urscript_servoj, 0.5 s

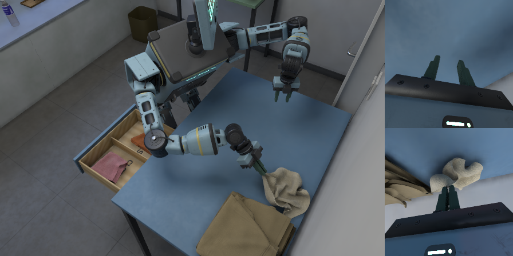R joints 112 24 -74 88 -131 66 -137, 697 -57 889, 66 26 -71, -37 93 0, 4. L joints 147 56 -101 114 105 -91 18, 468 267 931, 1 -1 -100, 63 78 0, 41. Torso joints 307. Base. Camera 1080 -635 1962, -53 34 -77, 56 83 -3
servoj([1.9488, 0.4268, -1.2853, 1.5445, -2.2814, 1.1599, -2.3882]) # right
rq_move(246) # right
servoj([2.5687, 0.9766, -1.7712, 1.9965, 1.8320, -1.5968, 0.3194]) # left
rq_move(159) # left
set_torso([0.307])
set_base([0.000, 0.000, 0.0000])

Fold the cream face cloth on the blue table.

servoj([2.0036, 0.4127, -1.2667, 1.5930, -2.2363, 1.2261, -2.3846]) # right
rq_move(251) # right
set_base([0.000, 0.000, 0.0002])
